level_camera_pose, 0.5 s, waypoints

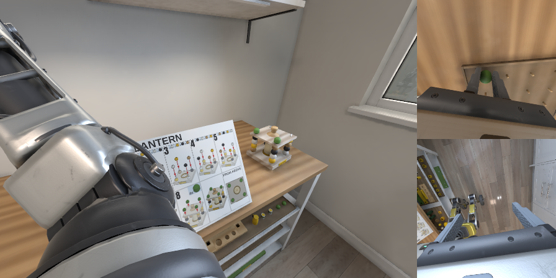R 399 20 -276, 0 100 0, 47 0 -88, 110. L -415 425 361, 0 100 0, -18 0 98, 26. Base. Head 62 30. Camera 466, 0 50 87, 100 0 0
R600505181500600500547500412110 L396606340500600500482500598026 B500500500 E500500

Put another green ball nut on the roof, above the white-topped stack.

L408598352500600500505500600012 E499500
